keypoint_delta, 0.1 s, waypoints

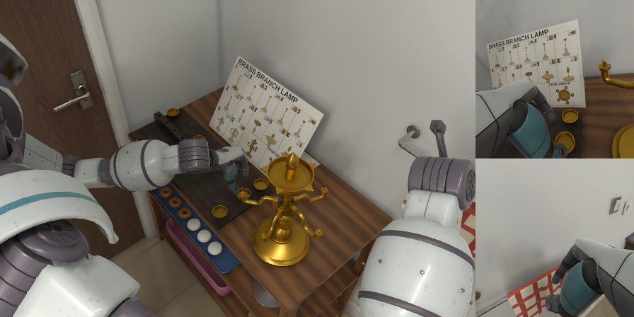R 465 675 540, 9 81 58, 99 0 -16, 11, tips 21 36 153, 23 81 155, 8 54 92. L 11 1012 831, 28 96 -7, -39 4 -92, 31, tips 21 -23 154, 22 -94 155, 9 -54 93. Base. Camera 1117, 0 74 67, 100 0 0

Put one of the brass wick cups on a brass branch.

R501499500504500499495500501t500500500i500500500m500500499 L503515501491501492499501506t500506500i499495500m500500499 B501499500
